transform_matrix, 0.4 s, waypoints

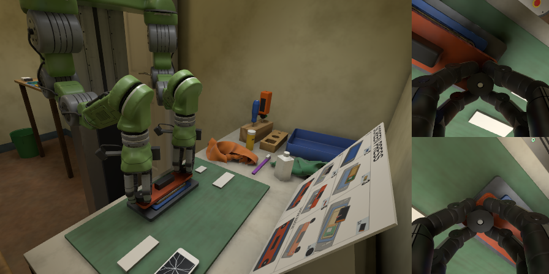R 470 -210 63, 0 0 -100, -76 65 0, 8, tips 19 -12 147, 18 11 147, -18 12 147, -18 -12 147. L 457 -40 62, 0 0 -100, -57 82 0, 3, tips 19 9 145, 18 -10 145, -18 -8 145, -18 8 145. Base. Camera 875 -461 430, -57 71 -40, 77 64 4
right matrix: -0.647 -0.763 0.003 0.470 -0.763 0.647 -0.002 -0.210 -0.001 -0.004 -1.000 0.063; gripper: 0.008; thumb: 0.019 -0.012 0.147; index: 0.018 0.011 0.147; middle: -0.018 0.012 0.147; ring: -0.018 -0.012 0.147
left matrix: -0.822 -0.569 0.000 0.457 -0.569 0.822 0.000 -0.040 0.000 0.000 -1.000 0.062; gripper: 0.003; thumb: 0.019 0.009 0.145; index: 0.018 -0.010 0.145; middle: -0.018 -0.008 0.145; ring: -0.018 0.008 0.145
base: 0.000 0.000 0.000

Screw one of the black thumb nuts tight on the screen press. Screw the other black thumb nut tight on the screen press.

right matrix: -1.000 0.021 -0.001 0.469 0.021 1.000 -0.003 -0.209 0.001 -0.003 -1.000 0.062; gripper: 0.006; thumb: 0.019 -0.011 0.146; middle: -0.018 0.010 0.146; ring: -0.018 -0.011 0.147
left matrix: -0.970 0.244 -0.002 0.456 0.244 0.970 -0.001 -0.040 0.001 -0.001 -1.000 0.062; gripper: 0.000; thumb: 0.018 0.000 0.141; index: 0.018 0.005 0.138; middle: -0.018 0.005 0.138; ring: -0.018 -0.005 0.139
